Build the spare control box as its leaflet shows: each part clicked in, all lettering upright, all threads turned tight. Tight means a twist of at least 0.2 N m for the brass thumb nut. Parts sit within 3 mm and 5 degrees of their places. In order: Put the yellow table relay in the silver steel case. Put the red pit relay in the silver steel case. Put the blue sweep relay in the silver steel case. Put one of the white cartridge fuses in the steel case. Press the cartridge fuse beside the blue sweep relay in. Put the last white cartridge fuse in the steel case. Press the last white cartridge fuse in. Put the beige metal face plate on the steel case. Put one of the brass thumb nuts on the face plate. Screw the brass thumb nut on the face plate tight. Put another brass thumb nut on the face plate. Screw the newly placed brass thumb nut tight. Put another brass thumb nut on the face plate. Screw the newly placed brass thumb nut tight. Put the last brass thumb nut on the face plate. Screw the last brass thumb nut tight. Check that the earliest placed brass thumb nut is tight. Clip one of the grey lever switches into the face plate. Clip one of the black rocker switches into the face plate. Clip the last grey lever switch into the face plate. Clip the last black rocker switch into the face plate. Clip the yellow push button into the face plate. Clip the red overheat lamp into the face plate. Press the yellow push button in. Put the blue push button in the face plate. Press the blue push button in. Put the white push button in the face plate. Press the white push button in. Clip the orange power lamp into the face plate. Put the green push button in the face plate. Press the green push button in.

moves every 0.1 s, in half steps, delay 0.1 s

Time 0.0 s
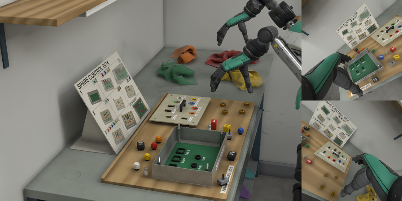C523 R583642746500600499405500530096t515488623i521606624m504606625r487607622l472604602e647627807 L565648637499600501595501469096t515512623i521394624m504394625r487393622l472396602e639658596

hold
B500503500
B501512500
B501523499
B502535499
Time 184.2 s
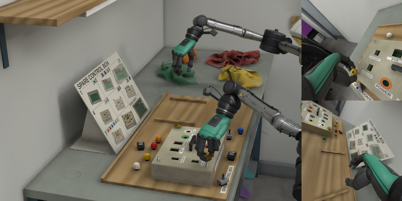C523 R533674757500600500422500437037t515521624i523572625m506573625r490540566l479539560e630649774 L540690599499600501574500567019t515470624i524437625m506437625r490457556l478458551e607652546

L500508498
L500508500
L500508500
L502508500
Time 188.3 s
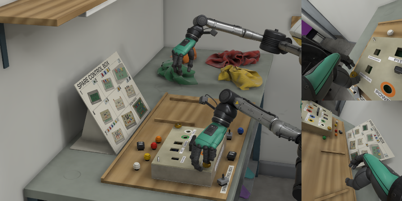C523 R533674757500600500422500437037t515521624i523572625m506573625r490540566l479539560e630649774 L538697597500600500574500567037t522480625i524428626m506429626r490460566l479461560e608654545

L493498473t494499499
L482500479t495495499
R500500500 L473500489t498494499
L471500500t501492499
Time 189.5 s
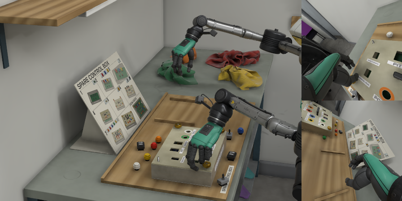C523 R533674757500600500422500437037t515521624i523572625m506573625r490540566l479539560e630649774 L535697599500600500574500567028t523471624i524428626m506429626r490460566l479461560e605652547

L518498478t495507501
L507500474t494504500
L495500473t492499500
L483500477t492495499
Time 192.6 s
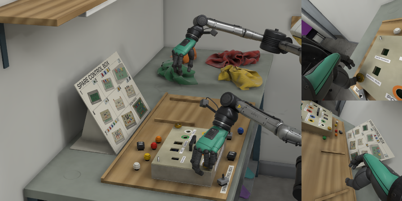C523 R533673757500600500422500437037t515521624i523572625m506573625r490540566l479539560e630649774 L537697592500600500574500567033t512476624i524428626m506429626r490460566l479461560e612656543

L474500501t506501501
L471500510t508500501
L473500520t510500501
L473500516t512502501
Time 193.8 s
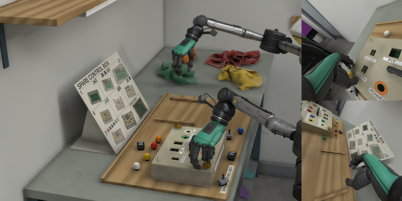C523 R533674757500600500422500437037t515521624i523572625m506573625r490540566l479539560e630649774 L538697601500600500574500567035t516478625i524428626m506428626r490460566l479461560e604652547

hold
L500500500
hold
hold
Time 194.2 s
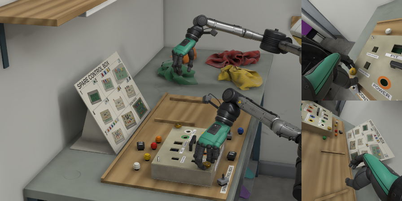C523 R533674757500600500422500437037t515521624i523572625m506573625r490540566l479539560e630649774 L540697600500600500574500567035t515478625i524428626m506428626r490460566l479461560e607653546

hold
L502500498
L501500496
hold
hold
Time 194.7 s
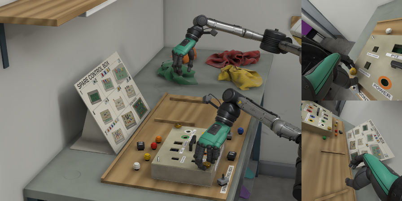C523 R533674757500600500422500437037t515521624i523572625m506573625r490540566l479539560e630649774 L540697599500600500574500567035t515478625i524428626m506428626r490460566l479461560e608654545

hold
Lt500494500i499506500m500506500
hold
Lt500495500i500506500m500506500
Lt499495500i500502500m500504500
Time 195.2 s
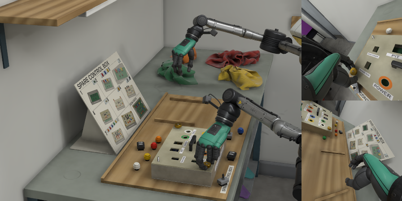C523 R533674757500600500422500437037t515521624i523572625m506573625r490540566l479539560e630649774 L540697599500600500574500567025t516473625i524433626m506434626r490460566l479461560e608654545

Lt500492497i499505498m500504498r500500499l500500499
Lt502481494i498511497m500509496r500500497l501500497
Lt502480492i499512496m500509495
Lt502478492i499513496m500510496r500500497l501499497
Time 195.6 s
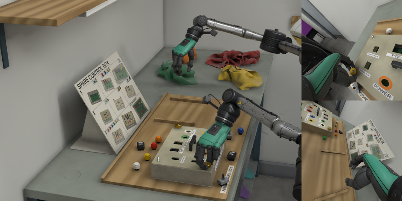C523 R533674757500600500422500437037t515521624i523572625m506573625r490540566l479539560e630649774 L540697599500600500574500567018t515468623i523435625m506437624r490460564l479461558e608654545

Lt502477491i498514495r500500497l501500497
Lt502476491i497515496m500511496r500500497l500500498
L500498502500514500500t502478492i497514496r500500497l500500498
L500498502500540500500t502479492m499510496r500500497l500500498
L500498502500568500500t503482494i499511497m499508497l500499498
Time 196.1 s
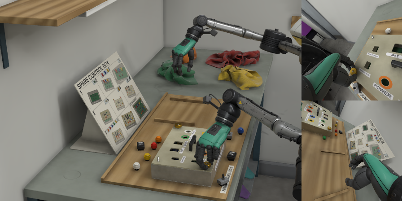C523 R533674757500600500422500437037t515521624i523572625m506573625r490540566l479539560e630649774 L540697599500600500577500564017t515468623i523435625m506438625r490460560l479461554e609654545

L502498502500590500500t503485495i499510497m500507497r500499498l500499498e581548476
L502498502502602500500t502487496i499509497m501506498
L502498502502608500500t501489497i499508498m500505498l500499499
L502498502502608502500m500505498r499499499e540528498
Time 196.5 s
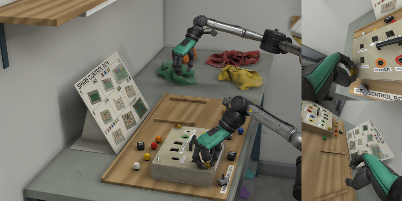C523 R533674757500600500422500437037t515521624i523572625m506573625r490540566l479539560e630649774 L540697599501600500600499508017t515468623i524435625m506437625r491459557l479460552e623663540

L502498502502606502500t502489497l500499499
L502498502502606500500r499499499
L500498502502608500500t502490497r500498499
L502498502502608500500i498507498
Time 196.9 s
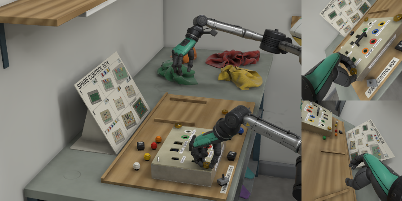C523 R533674757500600500422500437037t515521624i523572625m506573625r490540566l479539560e630649774 L540697599500600499575499434017t515469624i524436626m506437625r490459556l478458551e627665539

L502498500500606500500t502490497m500504498
L502500500500606498500
L502500500500608498500t502489497m500505498
L502498500502608500500t502487496i499508497e414448539
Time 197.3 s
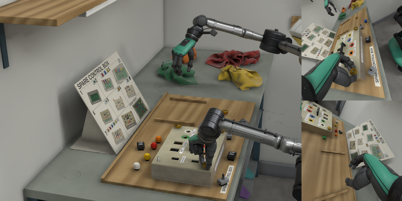C523 R533674757500600500422500437037t515521624i523572625m506573625r490540566l479539560e630649774 L540697599500600499505499400018t515469624i524436626m505437625r490457556l478458551e613657543

L502498500502606500500t502486496i499509497m501506498
Re500500500 L502498500500600500500e427456551
L502500500500588500500t502485495
L502498498500560500500m500506498
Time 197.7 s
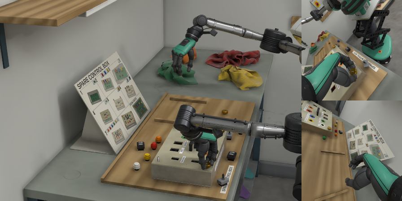C523 R533674757500600500422500437037t515521624i523572625m506573625r490540566l479539560e630648774 L540697599500600501433500426017t515469624i524436625m506438625r490457556l478458551e596647553

L504498497500528500500
hold
L504498497498500500500t501486496m500505498
hold
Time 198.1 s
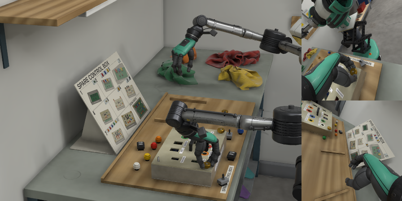C523 R533674757500600500422500437037t515521624i523572625m506573625r490540566l479539560e630649774 L539697599500600501415500448017t516469624i524436625m506438625r490457556l478458551e591645557

Lt501493498i499504499m500503499
Lt500499500i500500501m501500500
Lt500501500i500499500m500499500
Lt500501500i500499500m500498500
Lt500501500i500498500m500498500
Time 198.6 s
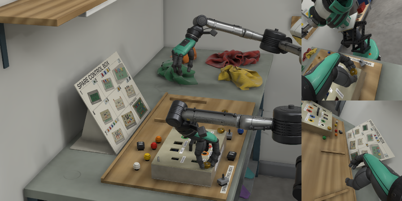C523 R533674757500600500422500437037t515521624i523572625m506573625r490540566l479539560e630649774 L540697599500600500415500448021t515471624i524435626m506437625r490457556l478458551e591645557

Lt500502500i500497500m500497500
Lt500508500i500493500m500491500r500501504l500501503
Lm501490500
Lt500505500m501494500r500502507l501502506
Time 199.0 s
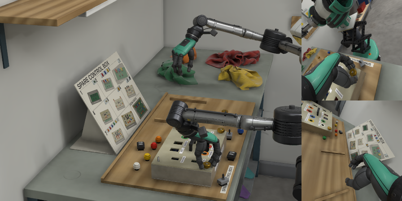C523 R533674757500600500422500437037t515521624i523572625m506573625r490540566l479539560e630649774 L540697599500600500415500447032t515476624i524430626m506430625r490458558l478459552e592645557

Lm500499500l500501503
Lr500499503l500500503
Lm500501500r500500502l500500502
L500498500500488500500r500500502
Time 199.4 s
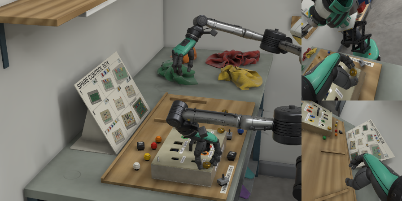C523 R533674757500600500422500437037t515521624i523572625m506573625r490540566l479539560e630649774 L540697599500600500415500447038t515479624i524428626m506427625r490459563l478460557e592645557

L500498500500466500500
L502498500500440500500r500501501l501500501
L502498500500422500500r500501501
L502498498500412500500
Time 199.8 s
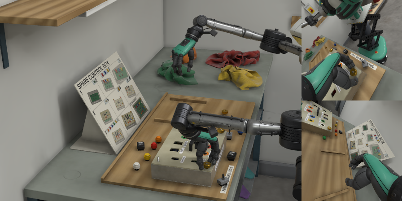C523 R533674757500600500422500437037t515521624i523572625m506573625r490540566l479539560e630649774 L540697599500600500436500423037t515479624i524428626m506427625r490460565l479460559e596647553

L502498500500408502500l500501501
L502498500500406502500
L502498502500406500500e576546471
L502498502500408500500
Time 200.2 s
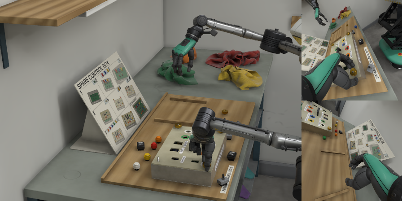C523 R533674757500600500422500437037t515521624i523572625m506573625r490540566l479539560e630649774 L540697599500600500500500400037t515479624i524428626m506427625r490460566l479461560e611655544

L502498502500408500500e566548485
L502498502500408500500
L500498502500408502500
L500500502500414500500e534518495
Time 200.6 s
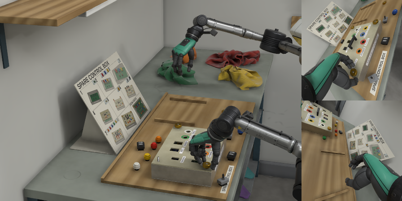C523 R533673757500600500422500437037t515521624i523572625m506573625r490540566l479539560e630649774 L540697599500600500564500423037t515479624i524428626m506427625r490460566l479461560e624664540

L500498502500424500500
L500498500500446500500
L500500500500474500500
hold
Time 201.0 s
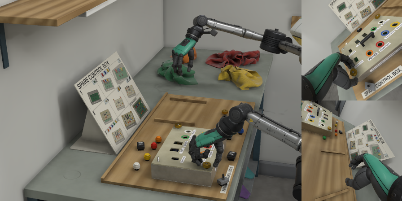C523 R533674757500600500422500437037t515521624i523572625m506573625r490540566l479539560e630649774 L540696599500600500592500462037t515479624i524428626m506427625r490460566l479461560e629666539

hold
L502502498t500497500i500504500m500503500
L502504498t500492500i500509500m500508500
L502504498t500488500i500512500m500512500
Li500506500m500505500
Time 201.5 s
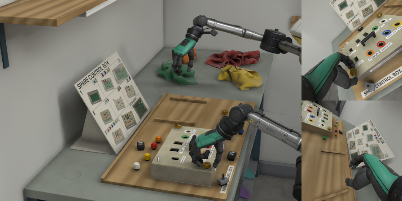C523 R533674757500600500422500437037t515521624i523572625m506573625r490540566l479539560e630649774 L540697599500600500593500463031t515476624i524432626m506430625r490460566l479461560e629666539

Lt500496500i500501500m500500499
L502500500500504500500t500496498i499506498m500505498
L502500500500524500500t502483494i498512496m499511496r500499498l500499498
L500500498500548500500t503472488i497518493m499517493r500500497l501500497
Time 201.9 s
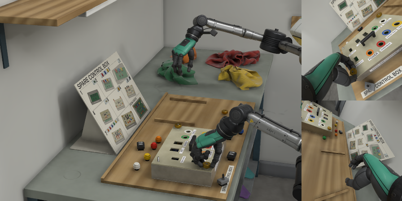C523 R533674757500600500422500437037t515521624i523572625m506573625r490540566l479539560e630649774 L540697599500600500592500462020t515469624i524436626m507434625r490460566l479461560e629666539

L500500498500572500500t503469486i497520493m499518492r500500497l501499497e482498503
L502500498500590500500r500500497l501499497
L502500498500598500500m500516493r500500497
L500500498502596500500t500470487r500500497l500500498
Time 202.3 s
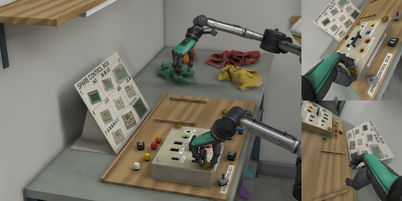C523 R533673757500600500422500437037t515521624i523572625m506573625r490540566l479539560e630648774 L540697599500600500563500422015t518467624i525438626m506437625r490460562l479460556e626665540

L502500500502586498500t498473488i495518493m499514494r500500497l500500498
L504500499500572498500t495475489i495517493m499512495l500500498
L504498497500542500500t493477491i496516494m500509496r500499497l500499498
L502498498500516500500t491479492l500499498
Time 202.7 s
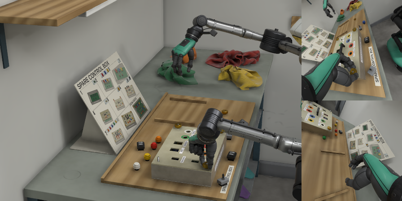C523 R533674757500600500422500437037t515521624i523572625m506573625r490540566l479539560e630649774 L540697599500600500505500400014t522467623i524437626m505439624r490460559l479460553e614657543

Lt489480492i498515495
Lr499499499l500499499
L502498498500502500500
L502500498500512500500t488479491r499499499
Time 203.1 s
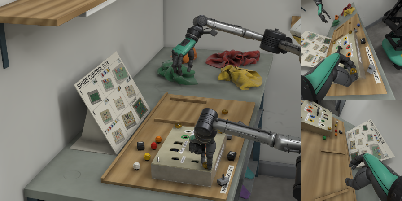C523 R533674757500600500422500437037t515521624i523572625m506573625r490540566l479539560e630648774 L540697599500600500499500400015t522467623i524437626m505438625r490458557l478458551e612656543

L502500498500522500500
L502500500500528500500t487478491i498516494m501511496r500499499
L502500500500530498500
L504500499500520498500
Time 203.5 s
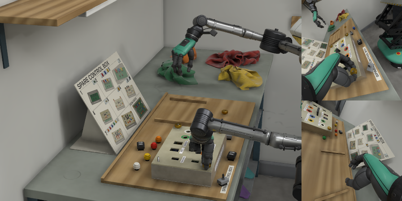C523 R533674757500600500422500437037t515521624i523572625m506573625r490540566l479539560e630648774 L539697599500600501483501401015t515468623i525437626m505438625r490458556l478458551e610654544

Lt495477491m500509496r500499500
Lt495478491i496515495m500508497
hold
L504500499498504500500t495479492i496514495m501507497
L504500499498514500500
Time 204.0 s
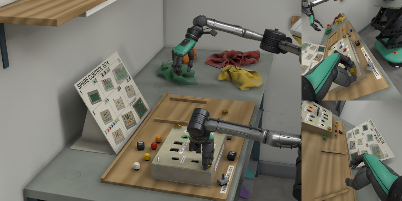C523 R533674757500600500422500437037t515521624i523572625m506573625r490540566l479539560e630648774 L539697599500600501478501402015t514468623i525437626m505439625r490457556l478458551e607653545

L504500497500524500500
L504500497500530498500
L504500499500530498500i497516494m501508497
L506500499500520498500t495478492i497517494
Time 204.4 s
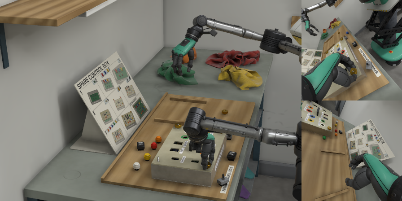C523 R533674757500600500422500437037t515521624i523572625m506573625r490540566l479539560e630648774 L539697599500600501464500407016t515468623i524436626m505438625r490457556l478458551e604652547

L505500497498510500500t495477491i497518494
L505500497498504500500
hold
Lt495483494i498513496m501506498
